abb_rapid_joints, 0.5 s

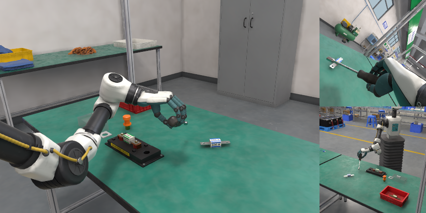R joints 34 20 69 -49 -90 69, 497 -555 166, -11 -50 -86, 8 -87 49, 25, tips 15 27 124, 22 67 125, 4 67 126, -13 65 122, -28 63 109. Torso joints 351. Base. Camera -294 -554 513, 93 6 -35, 4 -100 -4
MoveAbsJ [34.1,20.1,69.3,-49.5,-90.4,68.5], vmax, fine, tool0;
g_MoveTo 25.1;
Set_thumb [15.2,26.7,124.2];
Set_index [21.6,66.8,125.2];
Set_middle [4.2,66.7,125.6];
Set_ring [-12.6,64.7,122.1];
Set_little [-28.0,63.0,109.1];
Set_torso [350.7];
Set_base [0.0,0.0,0.0];

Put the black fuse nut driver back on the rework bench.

MoveAbsJ [35.1,26.2,65.5,-36.6,-97.1,85.8], vmax, fine, tool0;
g_MoveTo 10.1;
Set_thumb [16.0,56.9,113.2];
Set_index [20.5,49.6,119.6];
Set_middle [4.4,60.3,123.5];
Set_ring [-12.4,61.9,121.2];
Set_little [-28.0,60.9,108.6];
Set_base [-0.1,-0.1,0.0];
